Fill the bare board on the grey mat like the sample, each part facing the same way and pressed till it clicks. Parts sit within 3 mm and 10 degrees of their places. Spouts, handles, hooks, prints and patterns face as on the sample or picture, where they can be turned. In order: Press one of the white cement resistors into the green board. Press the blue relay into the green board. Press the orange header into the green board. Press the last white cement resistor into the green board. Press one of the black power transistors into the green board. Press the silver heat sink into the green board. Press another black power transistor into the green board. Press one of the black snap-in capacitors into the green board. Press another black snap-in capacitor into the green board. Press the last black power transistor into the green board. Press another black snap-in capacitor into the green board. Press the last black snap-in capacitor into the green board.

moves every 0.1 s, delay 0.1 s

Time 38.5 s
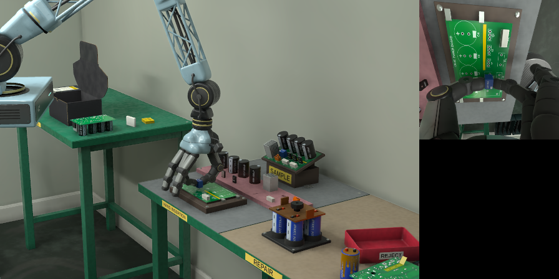C516 R488683748493600497416493446011t500481657i530594676m500515660r470595676e443510766

R500503500
R500502500
hold
hold
Rt500507497i500504499m500487493r500503499
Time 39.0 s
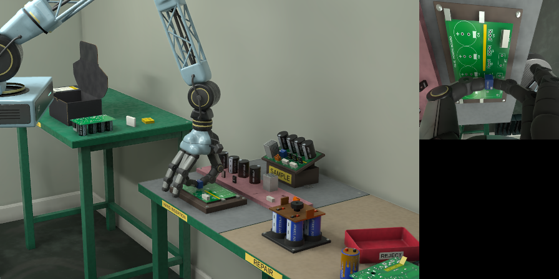C516 R488683748493600497416493446011t500481657i530594676m500515660r470595676e443511766

R500502500t500512494i500505498m500480488r500504498
R500503500t500514493i500502499m500478486r500502499
R500505500t500514493i500499501m500477486r500499500
R500506500i500497501r500498501
R499507500r500498501
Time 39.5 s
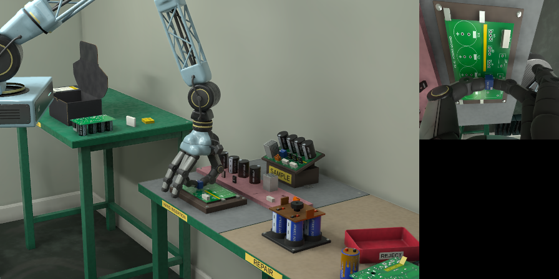C516 R488684748493600497416493446010t500482656i530597675m500515659r470597675e443511766

R499509500i500498501m500477487r500498501
R499510500
hold
hold
Rt500515493m500475486
R499509500t500516492m500473484
hold
R499510500
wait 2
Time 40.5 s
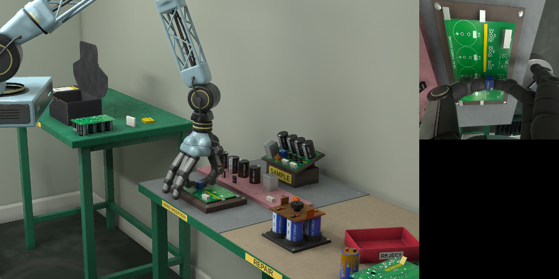C516 R488685748494600497416493446010t500483655i530595676m500516658r470595676e444512766

Rm500472483
R499510500
R499511500
R499512499
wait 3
R499503500
R499499500t500513494m500477488e499499500
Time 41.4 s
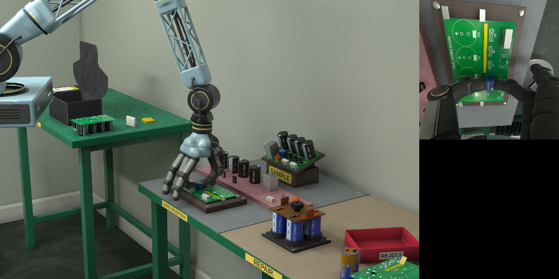C516 R488685748494600497416493446010t500483656i530595676m500515658r470595676e444512766

R499498500t500504498m500492497e500499499
Rt500500499m500500499e500499500
R500499500t500500499
Rt500500499m500500499
Rt500499499m500500499
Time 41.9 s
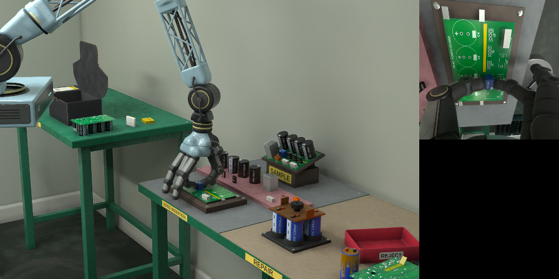C516 R488685748493600497416493446014t500480656i530595676m500517659r470595676e444512766

Rt500498499m500502499
Rt500498499
Rt500498499
Rt500499500i500505497m500501500r500505497
Rt500499501i500516491m500502501r500516492
R500499500t500499502i500517491m500502502r500517491
Rt500498502i500516490r500519488
R500498500i500514490r500514489
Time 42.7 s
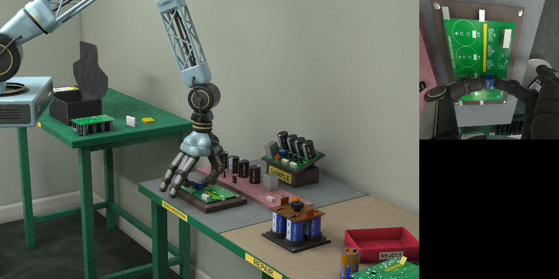C516 R488684748493600497416493446020t500478657i530610668m500520659r470610668e444512766

R500497499i500512491r500511491
R502492499500499500500r500507494
R505488498500497500500i500504496
R512483497500492500500
R519480495500488500500t500498500m500502500
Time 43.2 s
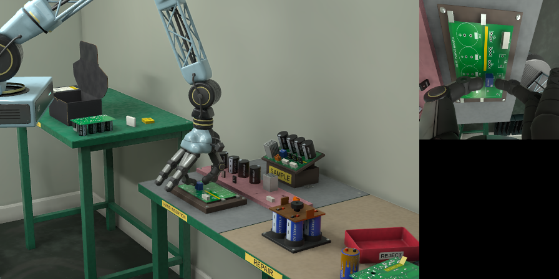C516 R489681747493600497418493444021t500476657i530623658m500521660r470624657e442509766

R528477493500483500500t500496500m500505500
R534475492500480500500
R538474491500477500500e499496485
R539474490500476500500e501498482
R540475489500475500500
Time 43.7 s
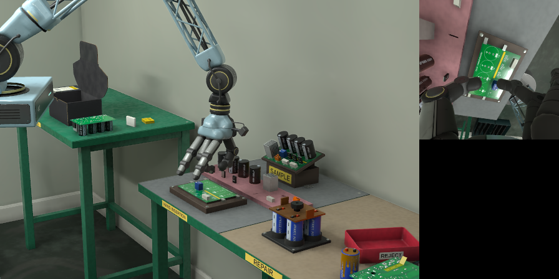C516 R503669744495600495438493422029t500473658i530624657m500525660r470624657e440507762

R541477490500475500500
R541479491500475499500
R541481490501474499500
R542483489501474499500
R542486490500474500500
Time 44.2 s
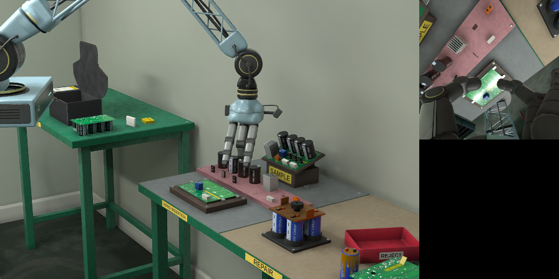C516 R527656738499600494485494401030t500473658i530624657m500526660r470624657e444510751

R543489491500474500500
R543493491500474499500
R543502489501474499500
R541512490501475500500
R536527492500478500500
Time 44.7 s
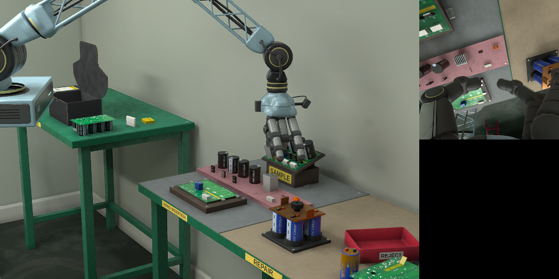C516 R547652733502600494528494404030t500473658i530624657m500526660r470624657e450520743

R529540495500482499500e520544485
R518547497500488499500
R510547498500494499500
R504542500500498498500
R501536501500499498500
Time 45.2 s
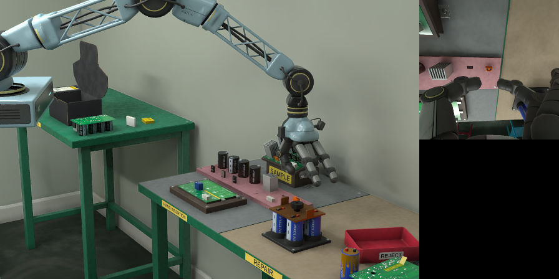C516 R561674730503600495554494416030t500473658i530624657m500526660r470624657e461545737

R499527500
R499520500
R500512501
R500505501
R500501500
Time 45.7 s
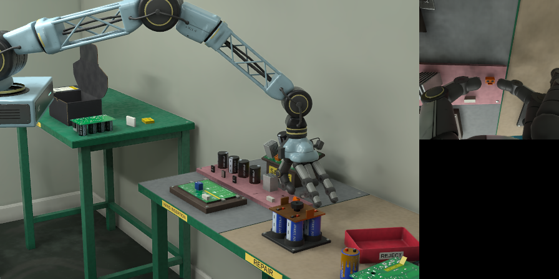C516 R561685730504600495554493416030t500473658i530624657m500526660r470624657e463550737

hold
hold
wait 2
R499503498t500501500m500498500
R498505497
R498507496
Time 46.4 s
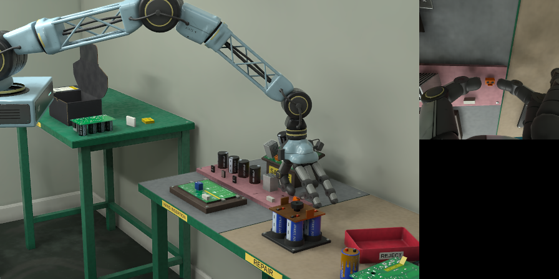C516 R561686730504600495554493416028t500473657i530624657m500525660r470624657e463551737

R498507496
R499506497
R499505499
R500503500
Rm500498500
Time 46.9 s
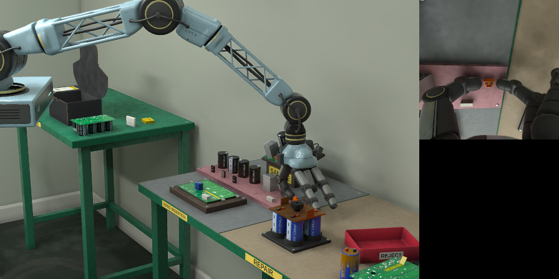C516 R560688729504600495554493416027t500474657i530624657m500524660r470624657e464552736

Rt500503501m500495500
hold
Rt500503501m500495500
Rt500503501m500495500
Rt500503501m500501500
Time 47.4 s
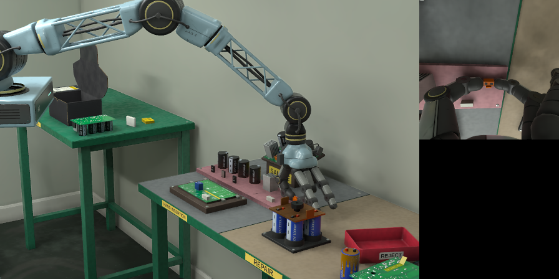C516 R560688729504600495554494416019t500477657i530624657m500519660r470624657e464552736

Rt500499500i500499501m500498499r500499501
Rt500499500i500496504m500496498r500494505
Ri500494505r500493506
Rt500501500i500492506m500495498r500492506
Ri500492506r500492506
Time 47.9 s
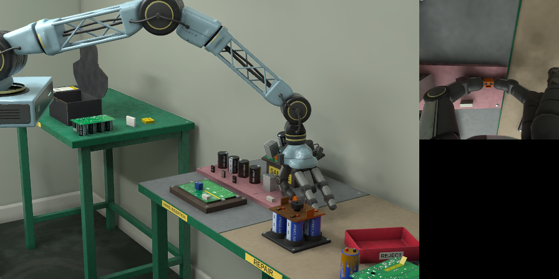C516 R560689729504600495554494416018t500477656i530620661m500518660r470619662e464552736

Ri500493505r500492506
Ri500494504r500493505
Ri500494504r500493504
R499499500i500494504r500495503
R499496500
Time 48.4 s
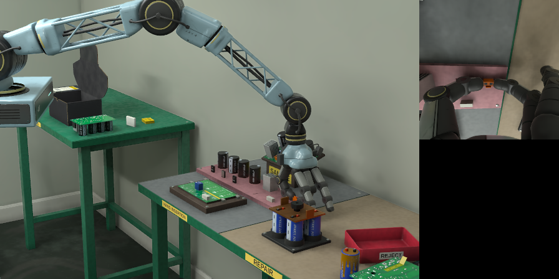C516 R560689729504600495554494416018t500477656i530610668m500518660r470607670e464552736

R500493500
R500490500500499500500
R499487500500498500500
R497485500500496500500
R492484501500491500500
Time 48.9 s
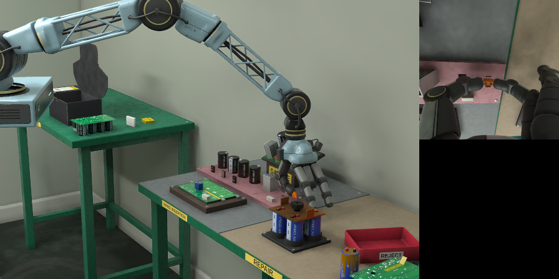C516 R560683729505600495557493418018t500477657i530606670m500517660r470606671e462547736

R486486502500485501500
R481489503500478501500
R477490504501474500500
R475491505501472500500
R474492504500470501500
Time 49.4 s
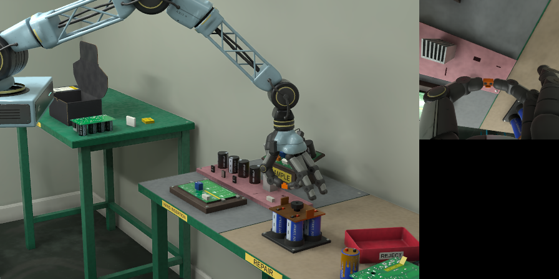C516 R550677731507600497584493446018t500477657i530606670m500517660r470606671e456534731

R474494505500470501500e487480479
R473494505501470501500
R473494504501470501500
R473495505500470501500
R474496506500470500500
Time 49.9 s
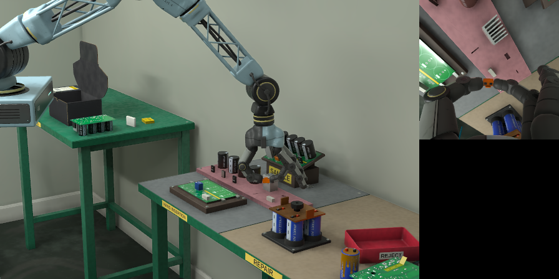C516 R536674733507600501600493499018t500477657i530606670m500517660r470606671e449524721

R474496505501470500500
R473497503501470501500
R473497504500470501500
R473498506500470501500
R474497506501470501500e488495478
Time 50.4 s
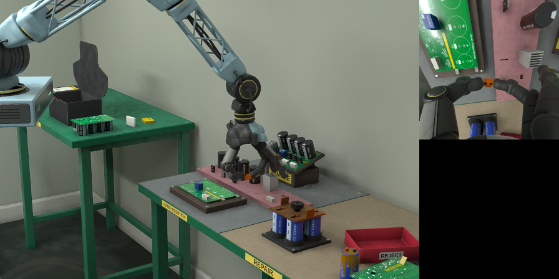C516 R522672736507600504585492552018t500477657i530606670m500517660r470606671e443518712

R473498504501471501500e488497476
R473499504501471501500e488497478
R473499505500470501500e489497481
R474499506500470500500
R474499505501470500500
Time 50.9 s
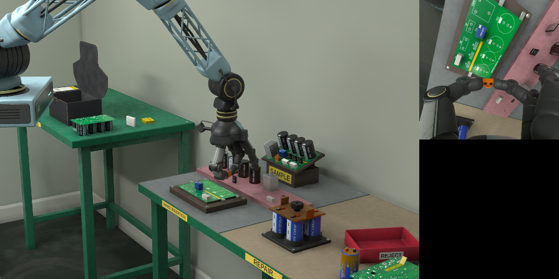C516 R508671739504600507546492589018t500477657i530606670m500517660r470606671e437516702

R473500505501470501500
R473501505500470501500
R473502505500470500500
R473502505500470500500
R474504505501470501500e494505484
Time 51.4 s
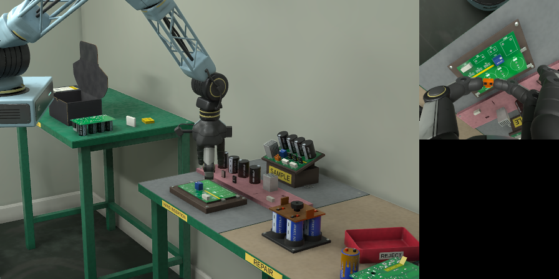C516 R494672742500600508492492599018t500477657i530606670m500517660r470606671e432515694

R476506505501472501500e495507484
R478508504500475501500e497507488
R480511503500478500500e501508492
R484514504500482500500e504509495
R490517502500489500500
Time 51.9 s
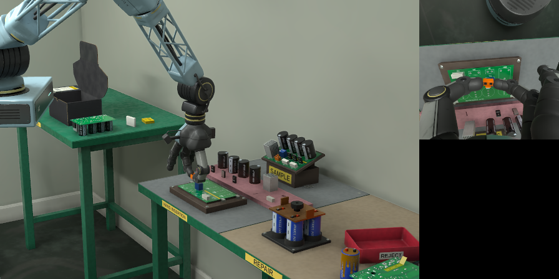C516 R483676744497600507450492586018t500477657i530606670m500517660r470606671e431519689

R495517501500495501500
R498512501
R499506500500500500500
hold
R500500500
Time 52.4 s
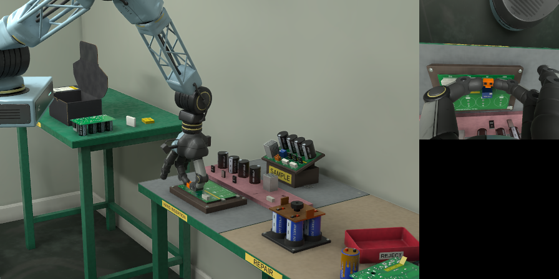C516 R482682744496600507446492584018t500477657i530606670m500517660r470606671e434522689

hold
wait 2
R503501501498499499500
R506502502497498498500
R505502503497498498500
hold
